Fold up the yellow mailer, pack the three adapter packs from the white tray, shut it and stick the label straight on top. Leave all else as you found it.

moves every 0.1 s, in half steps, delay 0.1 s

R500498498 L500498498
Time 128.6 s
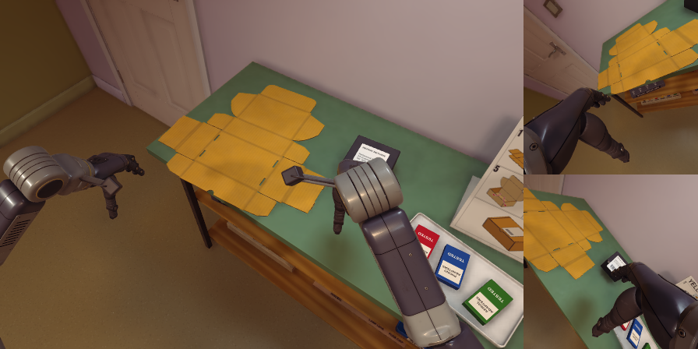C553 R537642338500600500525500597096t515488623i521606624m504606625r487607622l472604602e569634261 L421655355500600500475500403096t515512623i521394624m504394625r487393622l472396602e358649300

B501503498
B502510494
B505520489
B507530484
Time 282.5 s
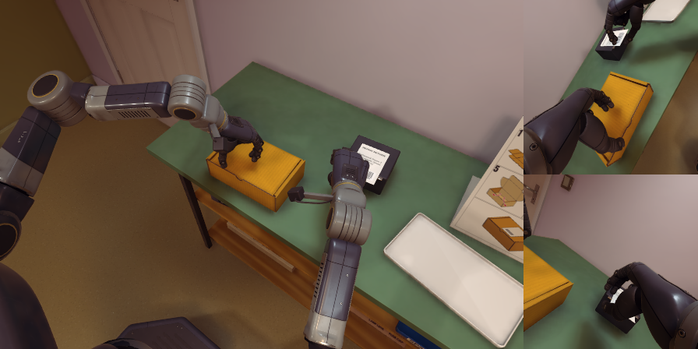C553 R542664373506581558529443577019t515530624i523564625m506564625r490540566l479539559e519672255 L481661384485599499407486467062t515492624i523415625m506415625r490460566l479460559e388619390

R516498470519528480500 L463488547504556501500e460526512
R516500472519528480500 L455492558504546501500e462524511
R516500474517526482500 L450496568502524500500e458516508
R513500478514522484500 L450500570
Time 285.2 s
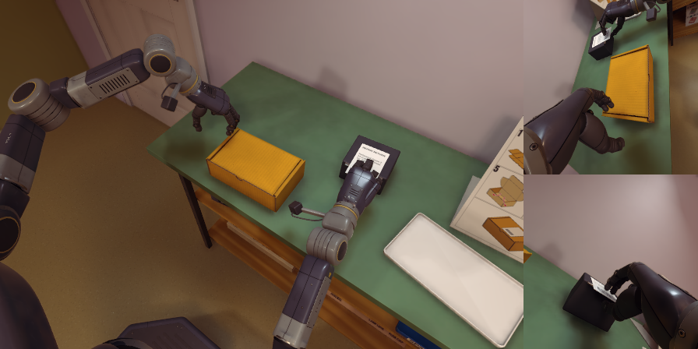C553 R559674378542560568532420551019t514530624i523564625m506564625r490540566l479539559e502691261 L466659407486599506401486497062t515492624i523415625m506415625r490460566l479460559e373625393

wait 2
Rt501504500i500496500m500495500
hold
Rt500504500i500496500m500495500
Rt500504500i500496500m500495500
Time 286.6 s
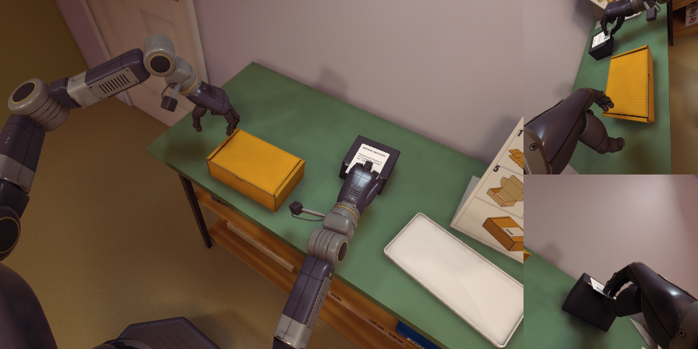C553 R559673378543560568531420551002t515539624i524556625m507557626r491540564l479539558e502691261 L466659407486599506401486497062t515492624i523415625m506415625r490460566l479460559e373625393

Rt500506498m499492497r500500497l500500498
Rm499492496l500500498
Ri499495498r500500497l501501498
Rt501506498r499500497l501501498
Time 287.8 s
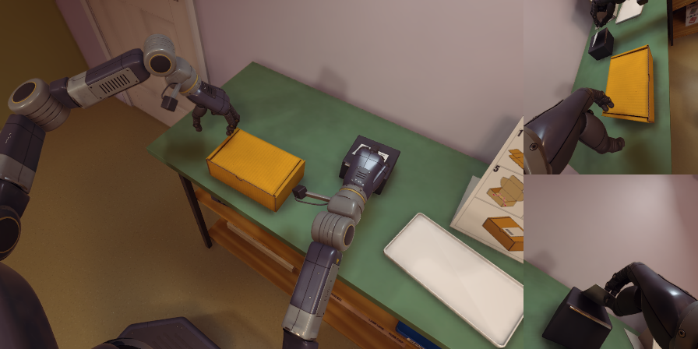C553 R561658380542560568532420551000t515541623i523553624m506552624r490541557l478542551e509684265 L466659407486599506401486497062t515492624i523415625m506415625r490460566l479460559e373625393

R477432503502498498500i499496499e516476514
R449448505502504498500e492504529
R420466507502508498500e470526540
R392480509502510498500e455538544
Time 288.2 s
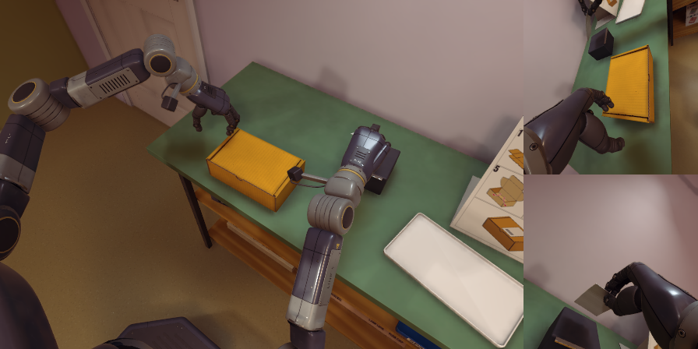C553 R553643382544558568532419549000t515541623i523553625m506552624r490543556l478542551e511681271 L466659407486599506401486497062t515492624i523415625m506415625r490460566l479460559e373625393

R377490511502508498500e449538543
R371500512502504498500e450534539
R373506512502500498500e453528534
R377510511502500498500e455524530
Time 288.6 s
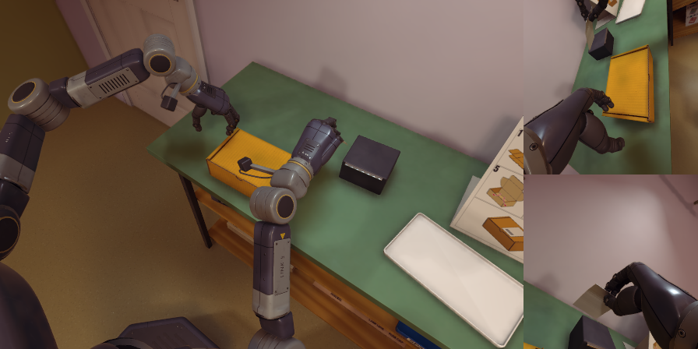C553 R530642384547557567533418546000t515541623i523553625m506552624r490543556l478542551e502687278 L466659407486599506401486497062t515492624i523415625m506415625r490460566l479460559e373625393

R385516510502500498500e456522526
R394526509e457522520
R404532509502500498500e460520514
R422528507
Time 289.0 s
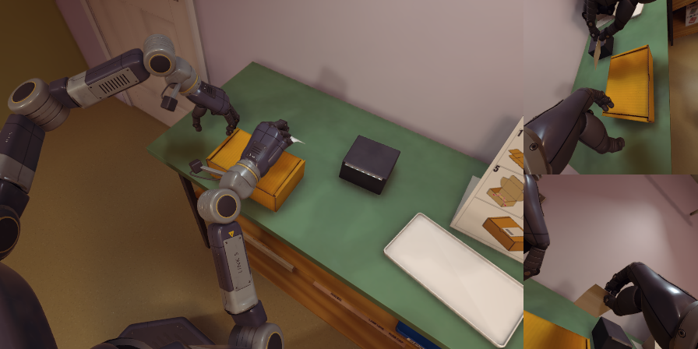C553 R502646386548555568532417545000t515541623i523553625m506552624r490543556l478542551e490693284 L466659407486599506401486497062t515492624i523415625m506415625r490460566l479460559e373625393

R445520504
R474510500
R492502499
hold
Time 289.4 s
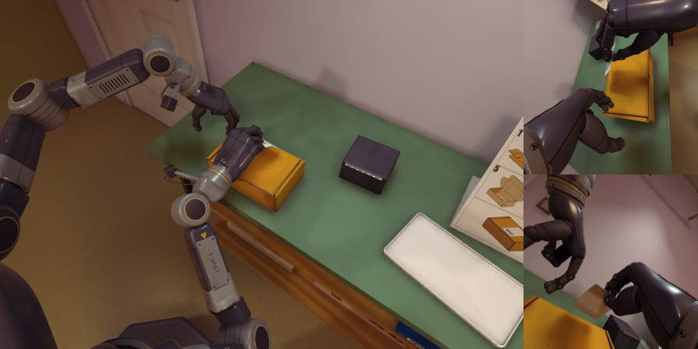C553 R492650387548554569531416544000t515541623i523553625m506552624r490543556l478542551e487694285 L465659407486599506401486497062t515492624i523415625m506415625r490460566l479460559e373625393

hold
hold
hold
R502498498
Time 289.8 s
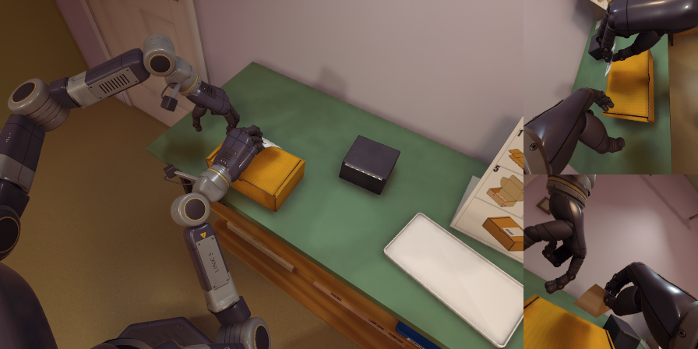C553 R492650387548554569532416544000t515541623i523553625m506552624r490543556l478542551e487694285 L466659407486599506401486497062t515492624i523415625m506415625r490460566l479460559e373625393

hold
Rt499507497m500496498
hold
hold
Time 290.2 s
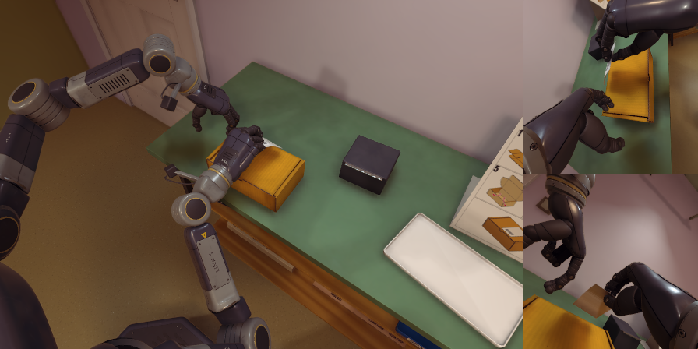C553 R493650387548554569532416544000t515541623i523553625m506552624r490543556l478542551e487694285 L466659407486599506401486497062t515492624i523415625m506415625r490460566l479460559e373625393

R500514498500498500500
R500528498
R499532496500498500500
R495532493 L503500496
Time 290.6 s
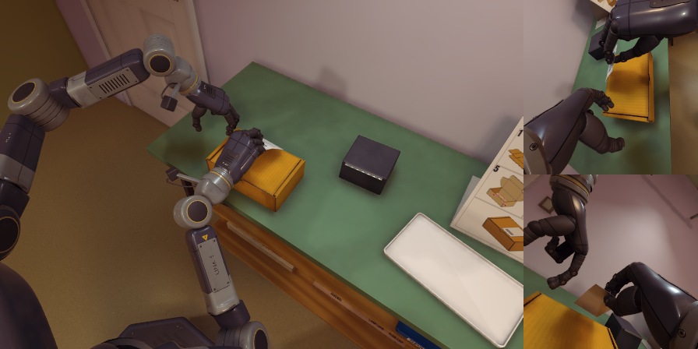C553 R493654387547555569531416545000t515541623i523553625m506552624r490543556l478542551e485697281 L466659407486599506401486497062t515492624i523415625m506415625r490460566l479460559e373625393

R492532487 L526506490501502496500
R487532480 L553514483501502492500
R487534478 L570518478501502492500e551510495
R489536480 L574520476501502490500e553510493
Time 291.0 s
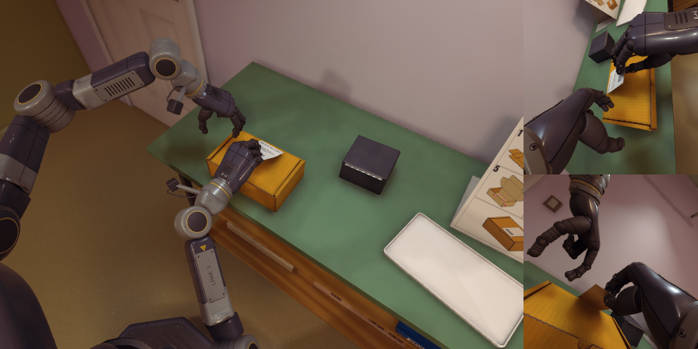C553 R491661385547555569531416545000t515541623i523553625m506552624r490543556l478542551e481700277 L471661406489599507401489498062t515492624i523415625m506415625r490460566l479460559e377627393

R492536487 L570524476502500488500e548516493
R495532493 L562526478500500486500e537524493
R497518495e490502484 L547526482500500484500e519528497
R498504498e495492489 L530524486500500484500
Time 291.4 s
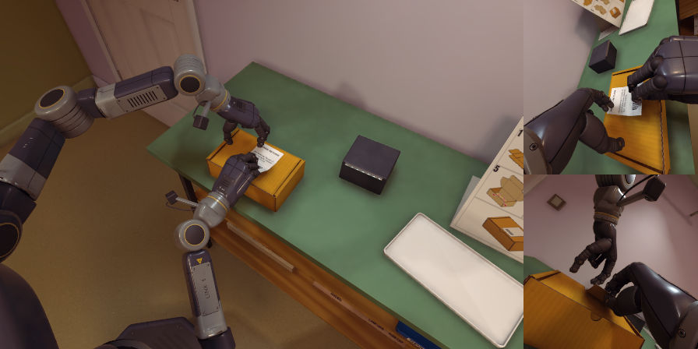C553 R489668382547555569531416545000t515541623i523553625m506552624r490543556l478542551e477705271 L487667401497600507400497499062t515492624i523415625m506415625r490460566l479460559e387630392

L516524488
L505524493501500496500
L501514496
hold
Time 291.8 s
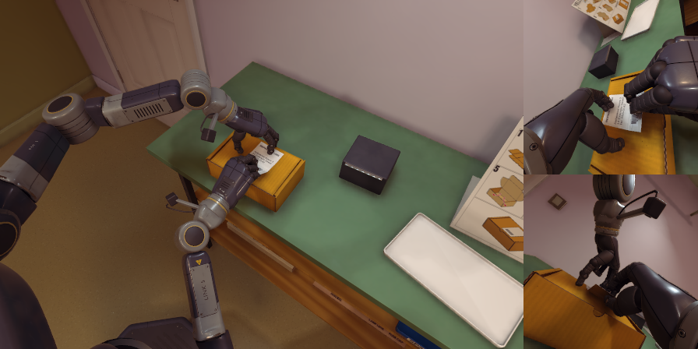C553 R489669382547555569531416545000t515541623i523553625m506552624r490543556l478542551e476704269 L492671399504600507400504499064t514493624i523415625m506415625r490460566l479460559e388635392

Lt502498500
hold
Rt499505499i500497499m500498499
Rt500502500i500499500m500499500 L500508500499500504500t503498500
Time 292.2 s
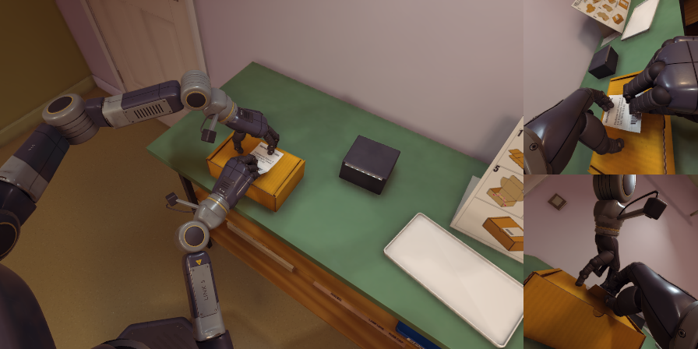C553 R489669382547555569531416545000t515541623i523552625m506552624r490543556l478542551e476704269 L492671399504600507400504499063t513493624i523415625m506415625r490460566l479460559e388635391

Rt500499500i500501500m500501500 L500508500501500508500t503498501
Rt500498500i500503500m500502500
Rt500497500i500504500m500503500 L498510500t499500500
Rt500495500i500505500m500505500
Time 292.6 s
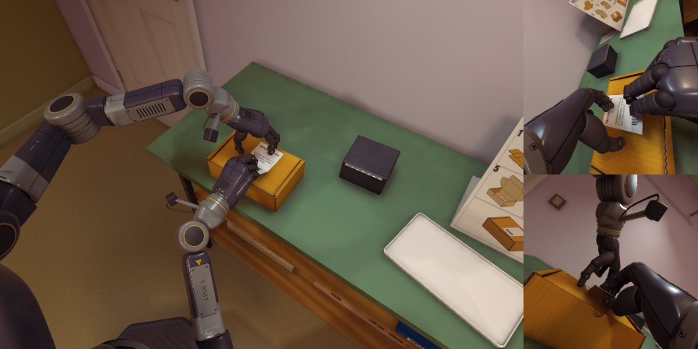C553 R489669382547555569531416545000t515539623i523554625m506553624r490543556l478542551e476704269 L493671399501600507400501499061t516491625i523416625m506415625r490460566l479460559e390634391

R498498498t500493500i500506500m500507500r500500503l500499504 Lm500499500
R493494489t500492501m500506501r500499504l500499503 L498510500499500504500i501498501
R489492480t500493501i501503501r500498507l501498506
R478492467500498500500r500499504l500499503 L496510501
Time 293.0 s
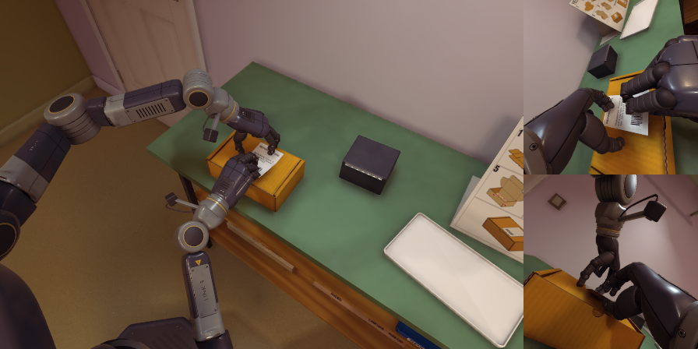C553 R489669382547555569531416545013t514532624i523560625m506560625r490542558l478541553e476704269 L493671399502600507400502499061t515491624i524417625m506415625r490460566l479460559e389634391

R474496456495498503500t501497500r499501503l500500503 Li499495500
R473502448484496512500r500500502l500500502
R477510446473494516500r500500502 Li499495500
R489510466480494513500t501500500
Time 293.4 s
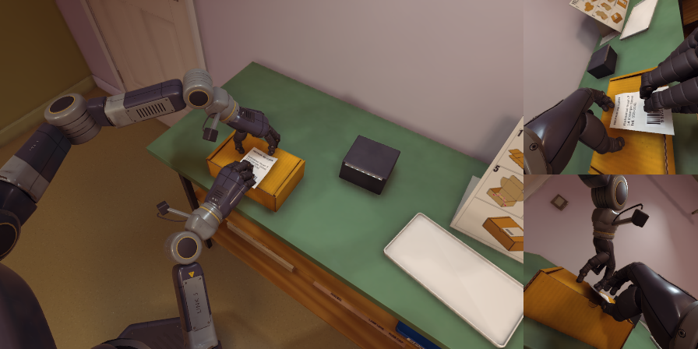C553 R484669372543562566534422552019t515528624i524561626m506561625r490541564l478540558e471706264 L492671399502600507400502499062t515491624i524415625m506415625r490460566l479460559e389634391

Rr500499501l501500501
Rt500502500r500499501 Li499497501
R500500500t500502500r500499501
Rt500502500
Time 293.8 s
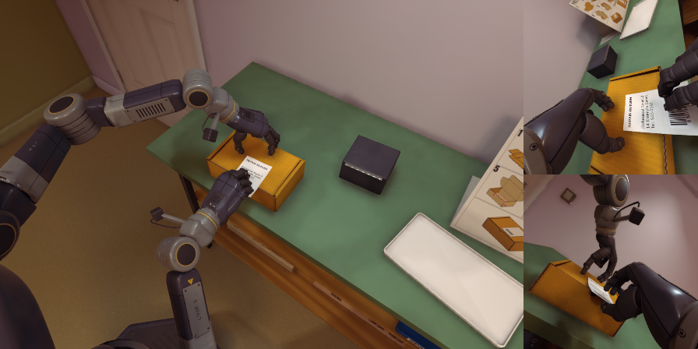C553 R483670369539568562536427557018t516529624i524561626m506561625r490540565l479539559e471706264 L492671399502600507400502499062t515491624i524415626m506415625r490460566l479460559e389634391

hold
Rt500501500
R500502500t499501500 Li499496499
hold
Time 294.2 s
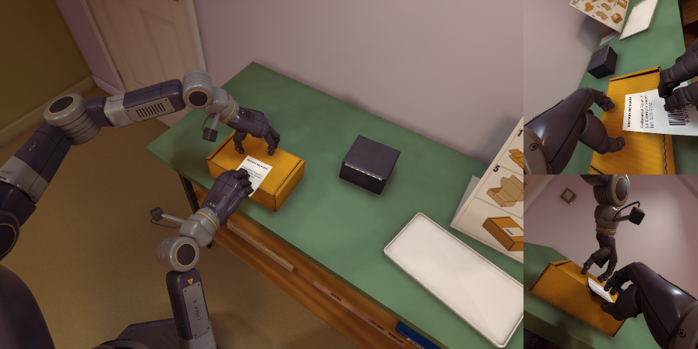C553 R483670369539568562536427557016t516530624i524561626m506561625r490540566l479540559e471706264 L492671399502600507400502499062t515491624i524415626m506415625r490460566l479460559e389634391

hold
hold
R500500498509498493500t500505500i500495500m500496500
R500502498518498488500i500494500m500495500
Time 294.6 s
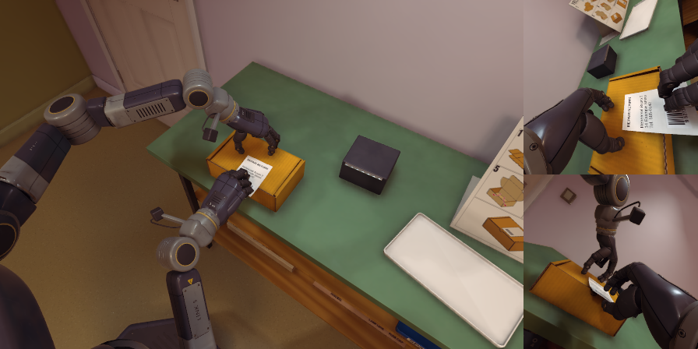C553 R483670369539567563536426557015t515531624i524561626m506561625r490540566l479540559e471706264 L493672399502600507400502499062t515491624i524415625m506414625r490460566l479460559e389634391

R500504498520496487500t500505500i500494500m500495500
R498502498520496487500t500505500i500493500m500495500
R498502498513498492500t500505500m500495500
R500502500t500501500m500497500
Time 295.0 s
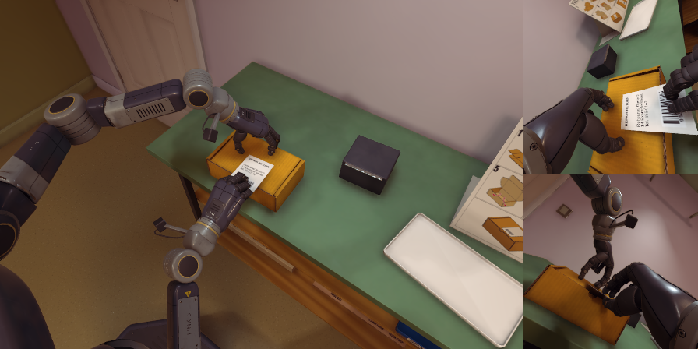C553 R483671369543554573527416546002t515537625i524554627m506555626r490540566l479540559e459708254 L492672399502600507400502499062t515491624i524415625m506414625r490460566l479460559e390634391

Rt500503498i499497498m500499499
R500496500t501508497i498496498m500498498r500500498l500500498 Lm500501500
R500482500t501511496i499496498m499497497r500500497 Li499497501
R502466502l500500497
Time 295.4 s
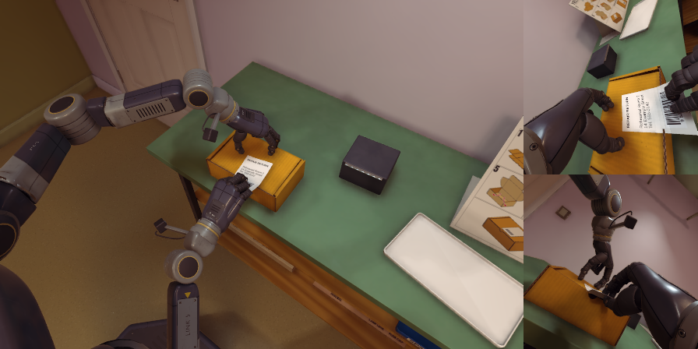C553 R483669369543553573527415545000t515540624i523551625m506553625r490540564l479540558e460708254 L492672399502600507400502499062t515491624i524415625m506415625r490460566l479460559e390634391

R505456507i499495498m500496498r500500497
R507452509r500500497l501501498e568488550
R508446511r500500497l501501498e573480557 L498510502i500496500
R508442515r500500497l500501498
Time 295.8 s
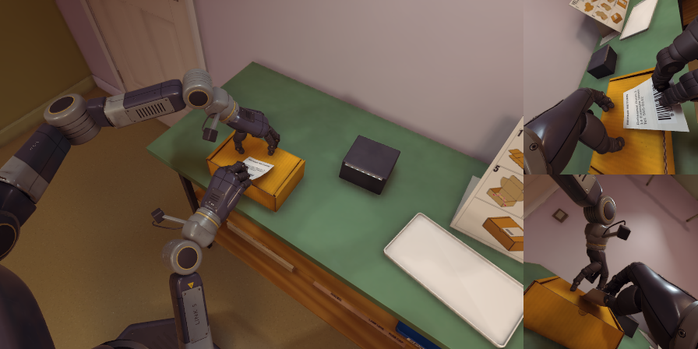C553 R484660371543553573527415545000t515540623i524550625m507553624r490540561l479540555e469707261 L493671399502600507400502499061t515491624i523415626m506415625r490460566l479460559e389634391

R509444520498504502500
R509452520498506502500r500501497l500500498
R506470513498506502500
Rl500501498
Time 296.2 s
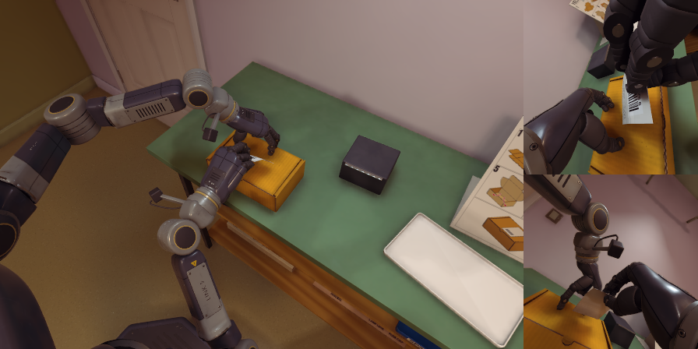C553 R486649375545554571529416546000t515540623i524550625m507553624r491541557l479541552e483699278 L492671399502600507400502499061t515491624i524415626m506415625r490460566l479460559e389634391

R500498498500500500500 Li500496499
Rr499501499
L498506502
R500500500 L493490503501500508500m500499500
